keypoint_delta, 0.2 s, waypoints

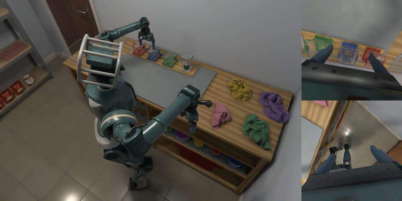R 108 886 567, 0 100 0, 22 0 -97, 110. L -119 1055 1410, 0 100 1, -84 -1 54, 110. Base. Camera 1254, -7 78 62, 100 9 0

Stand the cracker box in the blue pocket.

R500500500 L477467465499500498499499498 B500500500
